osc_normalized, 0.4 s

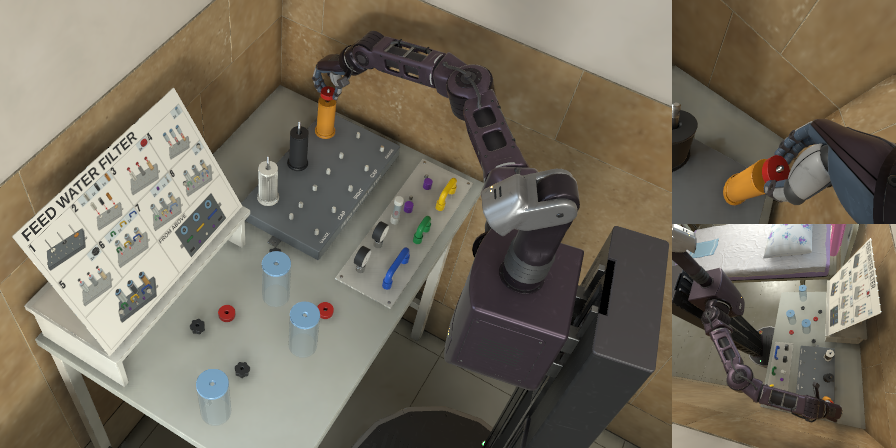R 544 -571 167, 0 0 -100, 93 -38 0, 28, tips 13 16 105, 20 57 105, 5 57 105, -9 36 47, -18 35 43. Base. Camera 164 738 1475, 14 -58 -80, -94 -33 7

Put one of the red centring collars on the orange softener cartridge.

[-0.004, 0.001, -0.067, 0.003, 0.003, 0.001, 0.68, 0.000, 0.000, 0.000, 0.000, 0.000, 0.000, 0.000, 0.000, 0.000, 0.000, 0.000, 0.000, 0.000, 0.000, 0.000, 0.000, 0.000, 0.000]
